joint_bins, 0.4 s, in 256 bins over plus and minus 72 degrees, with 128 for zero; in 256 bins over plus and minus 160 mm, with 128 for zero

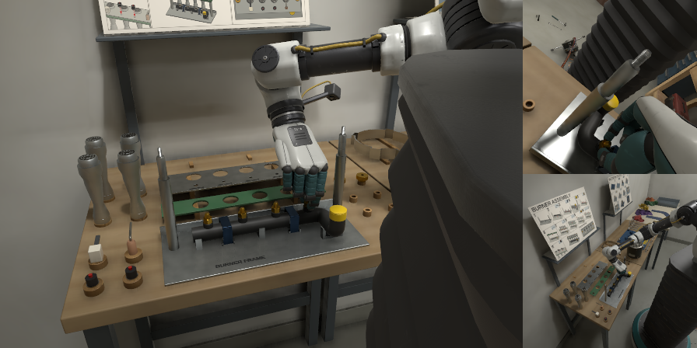R joints -9 47 91 79 -101 -120, 230 -415 54, 0 1 -100, -53 85 0, 2, tips 16 34 123, 16 58 124, 7 44 70, -10 40 62, -21 39 56. Torso joints 462. Base. Camera 179 170 393, 20 -88 -44, -98 -22 -2

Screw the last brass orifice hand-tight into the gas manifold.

120 136 130 142 147 144 1 128 128 128 128 128 128 128 128 125 128 128 126 128 128 127 128 128 128 128
